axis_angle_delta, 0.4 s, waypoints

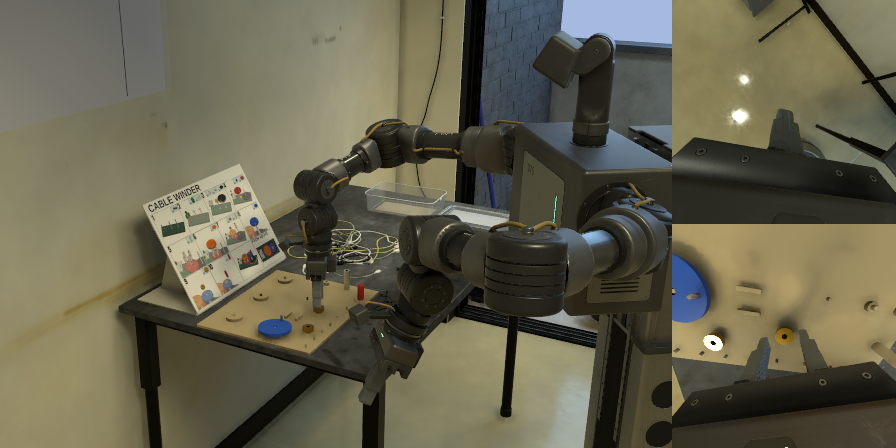R 518 -417 46, 0 0 -100, -20 -98 0, 40. L 507 290 202, 42 0 -91, 0 -100 0, 0. Base. Camera 699 1454 925, -11 -93 -34, -99 12 0

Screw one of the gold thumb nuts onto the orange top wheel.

right position: -0.2 0.0 -2.1; rotation: -0.05 -0.25 -0.97 0.6
left position: 0.0 0.0 0.0
base: 0.0 0.0 0.0
